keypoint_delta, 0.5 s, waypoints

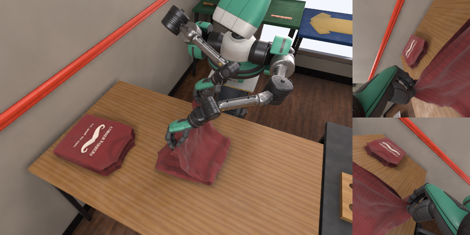R 99 720 755, 1 100 -1, -90 1 43, 0, tips 17 44 122, 22 60 125, 4 57 124, -12 53 122, -28 55 109. L -18 725 517, -15 93 -34, 91 0 -41, 2, tips 15 -42 123, 21 -60 126, 4 -58 126, -12 -52 121, -28 -55 109. Base. Camera 1746, -2 74 67, 100 3 0

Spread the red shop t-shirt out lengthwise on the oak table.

R505500498498499501498499501t503525486i498482493m500492496r500500500l500501500 L504500498496499502504499498t501488496i499510496m500505498r500499500l500499500 B500619499
